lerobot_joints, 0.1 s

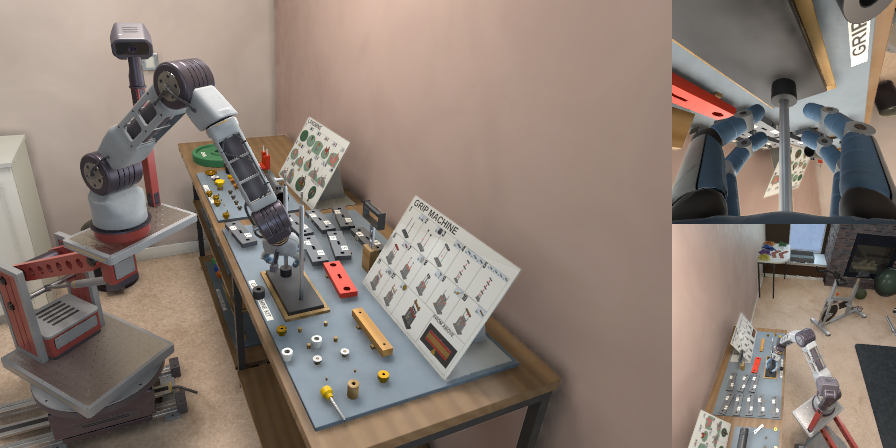R joints 1 43 103 43 59 127, 782 140 93, -23 59 -78, -93 -37 0, 42, tips 18 -29 146, 18 30 146, -18 29 146, -18 -29 146. Torso joints 418. Base. Camera 1455 -861 798, -41 80 -44, 88 47 4
{"j1.pos": 0.7, "j2.pos": 43.4, "j3.pos": 102.9, "j4.pos": 42.8, "j5.pos": 59.1, "j6.pos": 126.7, "grip.pos": 34, "thumb_x.pos": 18.3, "thumb_y.pos": -28.7, "thumb_z.pos": 146.2, "index_x.pos": 18.4, "index_y.pos": 29.5, "index_z.pos": 146.4, "middle_x.pos": -18.4, "middle_y.pos": 28.7, "middle_z.pos": 146.1, "ring_x.pos": -18.4, "ring_y.pos": -28.7, "ring_z.pos": 146.1, "t1.pos": 418.4, "forward.pos": 0.0, "left.pos": 0.0, "turn_left.pos": 0.0}

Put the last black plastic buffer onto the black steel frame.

{"j1.pos": 4.2, "j2.pos": 40.7, "j3.pos": 102.2, "j4.pos": 40.6, "j5.pos": 62.3, "j6.pos": 128.5, "grip.pos": 36, "thumb_x.pos": 18.3, "thumb_y.pos": -30.7, "thumb_z.pos": 146.2, "index_x.pos": 18.4, "index_y.pos": 31.5, "index_z.pos": 146.4, "middle_x.pos": -18.4, "middle_y.pos": 30.7, "middle_z.pos": 146.1, "ring_x.pos": -18.4, "ring_y.pos": -30.6, "ring_z.pos": 146.1, "t1.pos": 418.4, "forward.pos": -0.1, "left.pos": -0.1, "turn_left.pos": 0.0}
